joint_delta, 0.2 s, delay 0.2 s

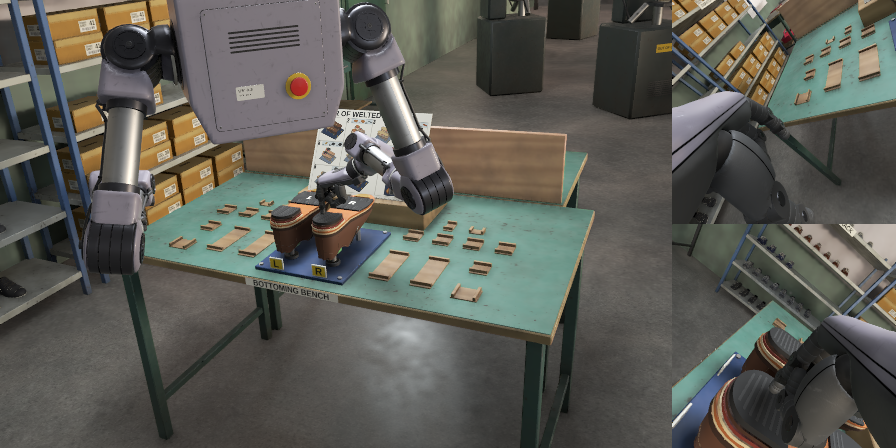R joints -21 16 121 51 -60 -47, 360 -208 174, 17 19 -97, 65 72 26, 0, tips 21 44 80, 21 52 126, 5 44 74, -11 40 66, -27 37 60. L joints -38 15 135 10 -50 0, 305 290 220, 16 0 -99, -97 18 -15, 52, tips 14 -1 124, 25 -92 126, 5 -44 74, -11 -40 66, -27 -38 59. Torso joints 662. Base. Camera -1207 227 837, 88 -26 -40, -31 -95 -7

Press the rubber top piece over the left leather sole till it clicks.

R505531542499484553500t500500500i500496499m500500500r500500500l500500501 L500499499500501499501t500500500i500501500m500500500r500500500l500500499 T501 B500500500
